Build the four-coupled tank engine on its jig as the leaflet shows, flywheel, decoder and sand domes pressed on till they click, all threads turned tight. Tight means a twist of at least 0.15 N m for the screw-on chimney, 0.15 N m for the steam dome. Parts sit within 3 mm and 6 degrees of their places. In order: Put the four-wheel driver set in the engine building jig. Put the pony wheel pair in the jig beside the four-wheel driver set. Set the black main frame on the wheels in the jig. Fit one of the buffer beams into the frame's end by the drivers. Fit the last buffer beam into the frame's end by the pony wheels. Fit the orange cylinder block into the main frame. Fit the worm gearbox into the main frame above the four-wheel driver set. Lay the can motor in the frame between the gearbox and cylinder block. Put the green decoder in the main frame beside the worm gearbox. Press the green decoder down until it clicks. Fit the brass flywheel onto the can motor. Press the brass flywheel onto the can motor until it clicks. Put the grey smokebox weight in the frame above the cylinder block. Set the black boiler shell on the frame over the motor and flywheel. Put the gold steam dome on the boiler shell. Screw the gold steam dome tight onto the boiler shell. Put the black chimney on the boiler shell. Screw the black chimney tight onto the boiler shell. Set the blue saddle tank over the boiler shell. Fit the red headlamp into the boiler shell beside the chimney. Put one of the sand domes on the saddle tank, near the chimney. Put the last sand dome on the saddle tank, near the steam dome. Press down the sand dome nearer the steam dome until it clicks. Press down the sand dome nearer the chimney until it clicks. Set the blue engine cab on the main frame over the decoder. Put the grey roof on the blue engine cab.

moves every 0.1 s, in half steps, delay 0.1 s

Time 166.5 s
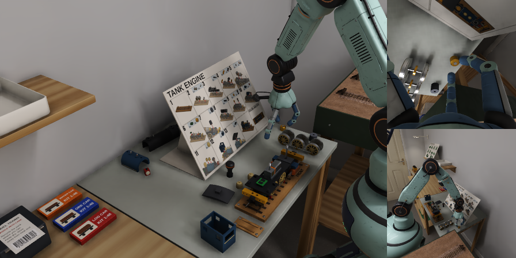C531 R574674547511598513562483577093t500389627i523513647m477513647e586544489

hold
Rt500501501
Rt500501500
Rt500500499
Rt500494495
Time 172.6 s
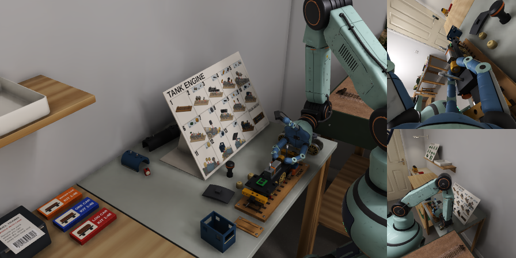C531 R559662477438517423511599513088t500383623i517510648m484509647e589565514

R501502496499502508500
R501502492496504512500
R501502492497504508500
R499500494
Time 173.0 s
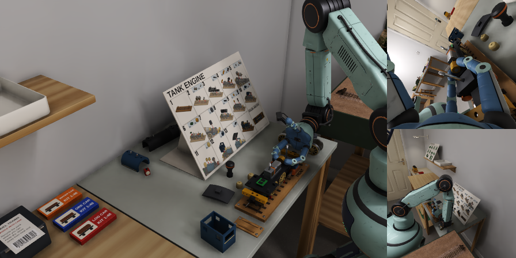C531 R559662476436512424505599511087t500383623i517510648m484509647e589568516

R500500500
hold
hold
hold
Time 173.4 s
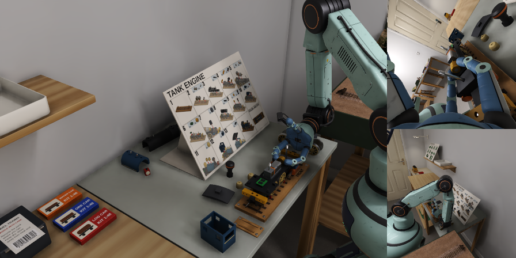C531 R559662476436512424505599511087t500383623i517510648m484509647e590568516

hold
hold
hold
hold
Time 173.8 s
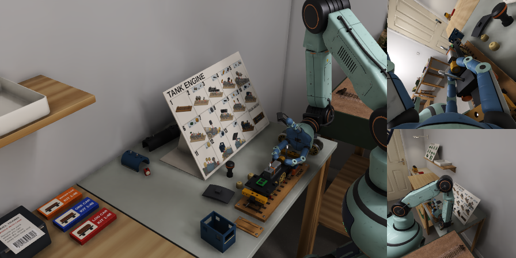C531 R559662476436512424505599511087t500383623i517510648m484509647e590568516

hold
hold
hold
hold
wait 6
